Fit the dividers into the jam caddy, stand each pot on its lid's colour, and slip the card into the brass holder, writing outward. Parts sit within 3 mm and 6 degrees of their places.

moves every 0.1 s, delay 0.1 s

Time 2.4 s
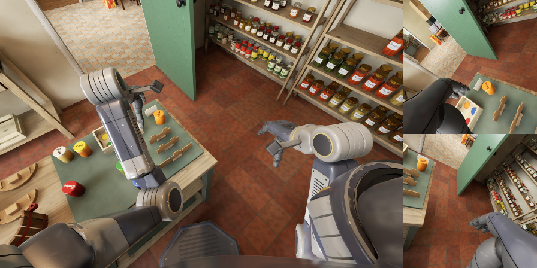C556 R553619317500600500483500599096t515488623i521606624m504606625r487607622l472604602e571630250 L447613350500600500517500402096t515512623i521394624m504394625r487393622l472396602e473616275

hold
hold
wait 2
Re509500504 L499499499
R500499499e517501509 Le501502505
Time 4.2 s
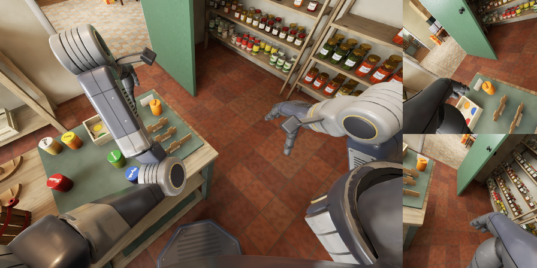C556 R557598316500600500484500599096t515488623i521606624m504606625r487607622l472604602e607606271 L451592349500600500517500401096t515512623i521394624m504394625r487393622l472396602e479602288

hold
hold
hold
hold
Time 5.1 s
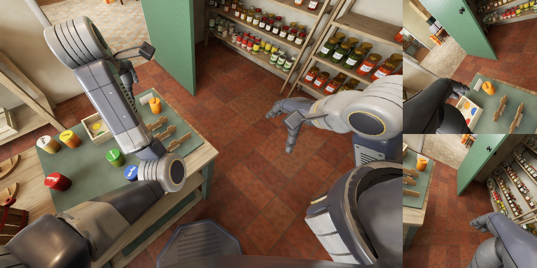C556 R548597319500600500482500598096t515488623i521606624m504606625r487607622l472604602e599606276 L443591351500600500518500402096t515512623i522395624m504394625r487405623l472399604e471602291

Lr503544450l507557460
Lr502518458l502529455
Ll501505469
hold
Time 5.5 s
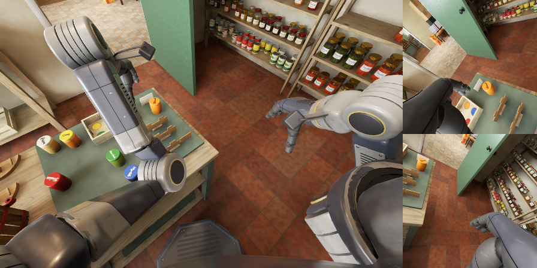C556 R548597319500600500482500598096t515488623i521606624m504606625r487607622l472604602e599606276 L443591351500600500518500402096t515512623i523394624m506394625r490460571l478462567e471602290

L500500498t500497501i501506501m500503500r500500497l501500496
L502504497500498500500t500489501i501515501m500512500
L506510496501496500500t500489501i500514501m500512500
L513519494502492501500t500488500i500511500m500512500
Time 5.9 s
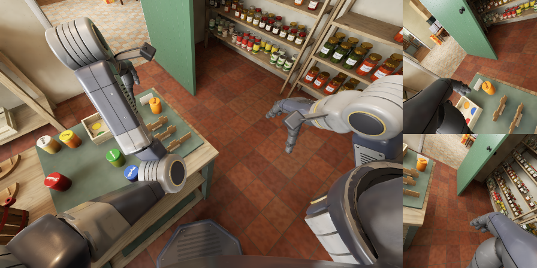C556 R548597319500600500482500598096t515488623i521606624m504606625r487607622l472604602e599606276 L443592351500600500519500402093t515508624i524402626m506398625r490460566l479461560e471603290

L519528491502488501500t500489500i500511500m500512500
L523535489502486501500t500487500i500511500m500512500
L526538488503485501500t500487500i500511500m500512500
L527540488503484501500t500489500i500512500m500512500
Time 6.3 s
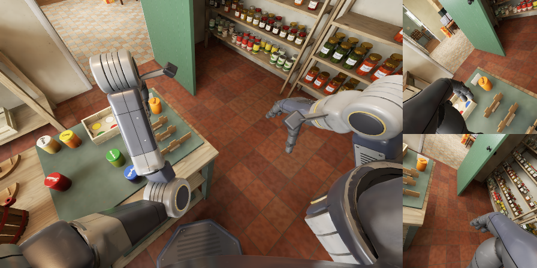C556 R548597319500600500482500598096t515488623i521606624m504606625r487607622l472604602e599606276 L453606347498600503537503407058t515491624i524419626m506416625r490460566l479461560e473617272

L526540489503484501500t500490500i500512500m500512500
L522540490502486501500t500490500i500506500m500512500
L517539492502488500500t500490500i500506500m500505500
L512537494501491500500t500495500m500505500
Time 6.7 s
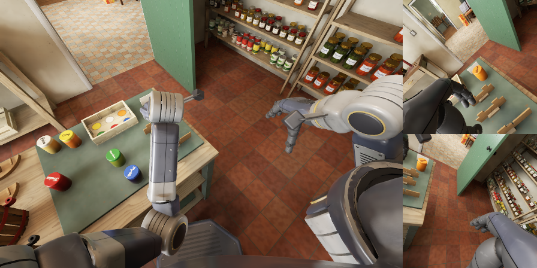C556 R554595318500600500482500598096t515488623i521606624m504606625r487607622l472604602e605604275 L468620342495600506555507417034t515479624i524431626m506430625r490460566l479461560e477622259

L507534496501494500500t501492498i499508498m500505498r500500499l500500499
L503526497501496500500t500499500i500501500m500503500r500499500
L501517498t500492498i499504499m500503499r500500499
L500508499t501482495i499508498m500507498r500500497l500500498
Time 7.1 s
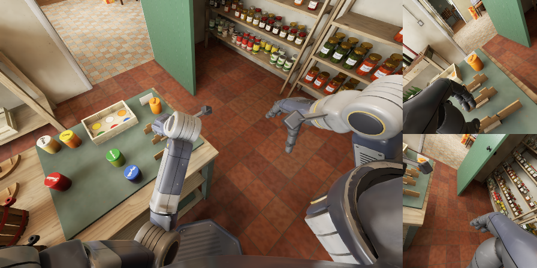C556 R548597319500600500482500598096t515488623i521606624m504606625r487607622l472604602e599606276 L466636342494600507563509423020t516471624i523437625m506436624r490460566l479461559e466628253

Lt500501500i500498500m500499500r500500501l500500501
L499500499t499507502i501495501m500497501r500500501
Lt499511503
hold
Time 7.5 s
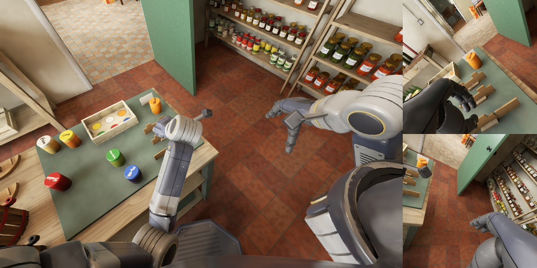C556 R548597319500600500482500598096t515488623i521606624m504606625r487607622l472604602e599606276 L466639342494600507563509423018t515469624i523436625m506436625r490460566l478461560e465629252

hold
hold
L499498498
hold
hold
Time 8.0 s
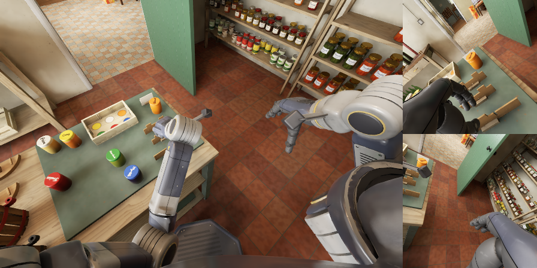C556 R548597319500600500482500598096t515488623i521606624m504606625r487607622l472604602e599606276 L466638342494600507563509423021t515472624i524435625m506435625r490460566l478461560e465629252

hold
L499506499500499500500
L498512499
L498518499
L499522499
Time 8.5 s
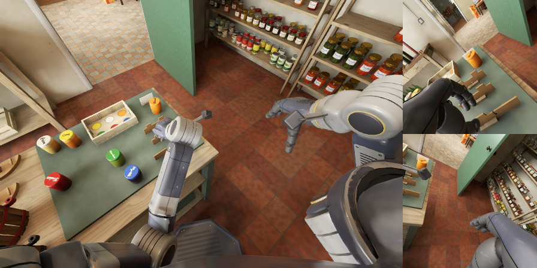C556 R554595318500600500482500598096t515488623i521606624m504606625r487607622l472604602e605604275 L472640340494600507564509424021t515472624i524435625m506435625r490460566l478461560e469628249

L499519499
L499514498e499502495
L500507499
L500502499
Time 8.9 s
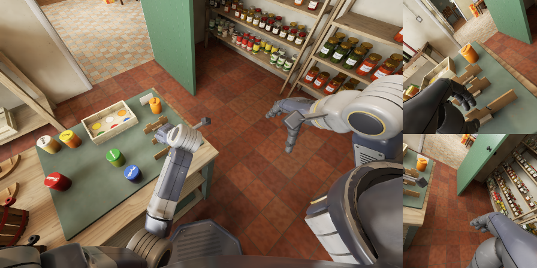C556 R548597319500600500482500598096t515488623i521606624m504606625r487607622l472604602e599606276 L466649342494600507564509424022t515472624i524435625m506435625r490460566l478461560e462631248

hold
hold
Lt500495500i500505500m500504500
hold
Lt500495500i500505500m500504500
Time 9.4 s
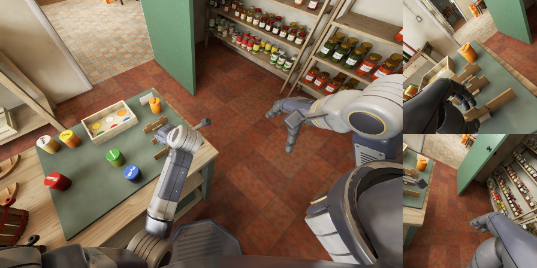C556 R548597319500600500482500598096t515488623i521606624m504606625r487607622l472604602e599605276 L466649342494600507564509424017t515469624i524437625m506437625r490460566l478461560e462630248

Lt500496500i500505500m500504500
Lt500496500i500505500m500504500
Lt500496500i500505500m500504500
Lt500496500i500505500m500504500
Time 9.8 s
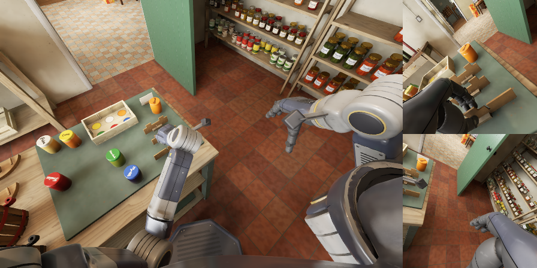C556 R548597319500600500482500598096t515488623i521606624m504606625r487607622l472604602e599605276 L466649342494600507564509424008t515465624i524443626m506441625r490460566l478461560e462630248

Lt500496500i500505500m500504500
Lt500496500i500505500m500505500
Lt500501500i499501499m500505500
Lt500496498i499503498m500501499l501500499
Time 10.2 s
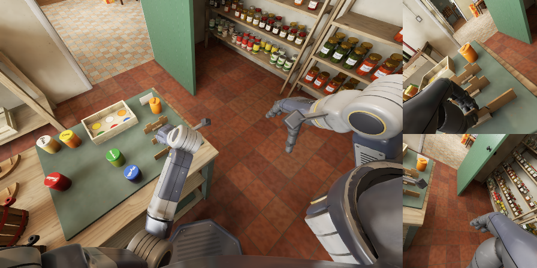C556 R548597319500600500482500598096t515488623i521606624m504606625r487607622l472604602e599605276 L466649342494600507564509424001t515462625i525447626m506446625r490460566l478461560e462630248

Lt501491497i498505498m500501498r500500498l501500498
Lt501485495i499504498m500502498r500500497l501500497
Li499504498m500503498r500500497
L500497499t501487496r500500497l501500497
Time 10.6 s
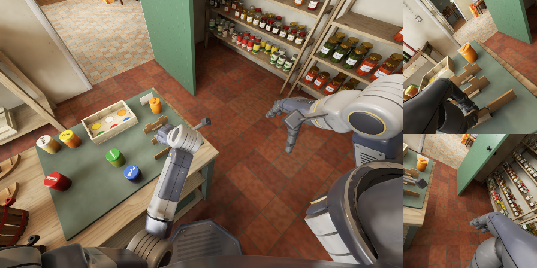C556 R548597319500600500482500598096t515488623i521606624m504606625r487607622l472604602e599605276 L466649342494600507564509424000t515462624i523449626m506447624r490460564l479461558e462630248

L499493499t501488496i499504498r500500497
L499486499i499504498r500500497l500500498
L500480499r500500497l500500498
L500479499
